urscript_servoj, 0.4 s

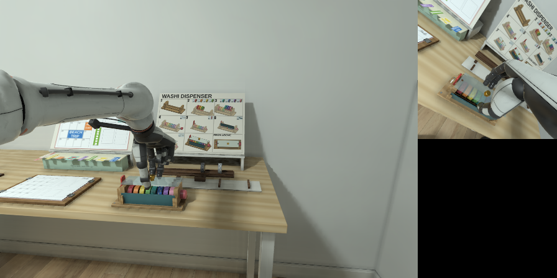R joints 2 -6 100 -11 58 -24, 604 12 865, 0 -1 -100, 100 8 -1, 55, tips 21 28 177, 33 104 178, 9 105 178, -14 60 80, -31 60 73. Torso joints 171. Base. Camera -17 -298 1169, 95 18 -25, 18 -98 -1
servoj([0.0400, -0.1067, 1.7474, -0.1921, 1.0084, -0.4204])
rq_move(152)
set_thumb([0.021, 0.028, 0.177])
set_index([0.033, 0.104, 0.178])
set_middle([0.009, 0.105, 0.178])
set_ring([-0.014, 0.060, 0.080])
set_little([-0.031, 0.060, 0.073])
set_torso([0.171])
set_base([0.000, 0.000, 0.0000])

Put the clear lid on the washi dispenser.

servoj([0.0380, -0.1090, 1.7570, -0.1889, 0.9988, -0.4162])
rq_move(180)
set_thumb([0.022, 0.042, 0.174])
set_index([0.033, 0.097, 0.177])
set_middle([0.008, 0.098, 0.176])
set_ring([-0.014, 0.061, 0.080])
